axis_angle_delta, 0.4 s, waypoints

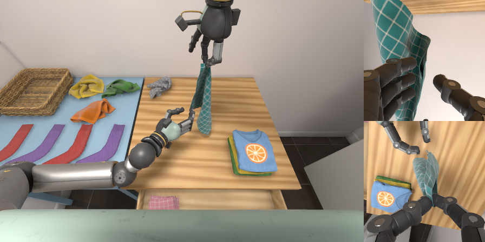R 521 -78 1185, 0 0 -100, 95 31 0, 0, tips 0 1 139, 23 90 139, 0 15 148, -23 89 139. L 492 -13 988, 81 -57 -14, 57 82 0, 22, tips 0 21 145, 23 -19 147, 0 -19 147, -23 -19 146. Base. Head 0 54. Camera 127 1 1447, 58 0 -82, 0 -100 0

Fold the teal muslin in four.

right position: 0.0 0.0 0.0; thumb: 0.0 0.2 -0.1; index: 0.0 0.0 0.0; middle: 0.0 -0.5 -0.2; ring: 0.0 0.0 0.0
left position: 0.5 -0.3 -0.1; thumb: 0.0 0.0 0.1; index: 0.0 0.0 0.0; middle: 0.0 -0.1 -0.1; ring: 0.0 -0.1 0.0
base: 0.0 0.0 0.0
head: 0.1 0.0
